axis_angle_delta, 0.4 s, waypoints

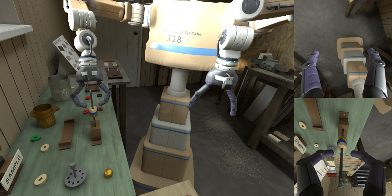R 470 -303 149, 33 23 -92, -56 83 0, 40, tips 0 -30 129, 0 26 130. L 392 117 189, 0 0 -100, 0 -100 0, 126, tips 0 75 146, 0 -74 147. Base. Camera 875 -28 454, -86 -16 -48, -23 97 8

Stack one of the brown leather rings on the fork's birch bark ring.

right position: -0.6 -0.2 7.5; rotation: -0.05 0.06 1.00 14.1; gripper: 4.3; thumb: 0.0 0.0 0.1; index: 0.0 0.3 0.0
left position: 0.0 0.0 0.0; rotation: -0.59 -0.80 0.09 0.1
base: 0.0 0.0 0.0
